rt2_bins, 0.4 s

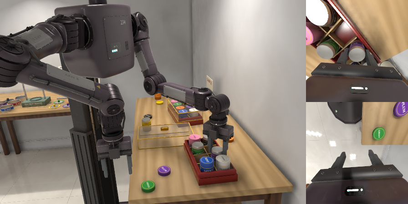R 261 -263 117, 0 0 -100, 81 58 0, 72. L 521 61 72, 0 0 -100, 98 -21 0, 51. Base. Camera 737 -815 613, -47 82 -33, 88 47 -7

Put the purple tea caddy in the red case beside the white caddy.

0 128 128 128 128 128 128 89 128 128 125 128 129 128 107 128 128 128
